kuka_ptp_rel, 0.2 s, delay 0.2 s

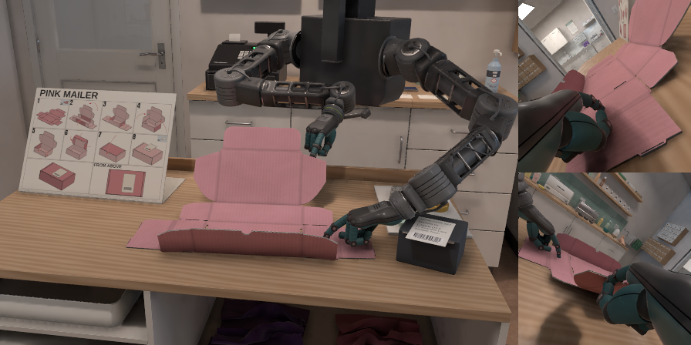R joints 74 -2 -97 111 17 -106 99, 398 161 92, 35 3 -94, 93 10 35, 0, tips 32 78 94, 28 109 122, 5 41 64, -10 38 59. L joints 47 64 -58 72 124 -48 -69, 604 407 -10, 16 -19 -97, -63 74 -25, 0, tips 33 -78 95, 29 -115 119, 5 -40 64, -10 -37 59. Torso joints 323. Base. Camera 1517 919 547, -71 -61 -34, -66 76 0

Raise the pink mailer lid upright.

R: PTP_REL {A1 2.47, A2 1.20, A3 2.30, A4 -2.87, A5 1.66, A6 7.25, A7 -4.54}
R: SET_index({index_x -0.4, index_y -1.7, index_z 0.6})
L: PTP_REL {A1 -0.07, A2 -0.02, A3 0.00, A4 -0.04, A5 0.04, A6 0.04, A7 -0.09}
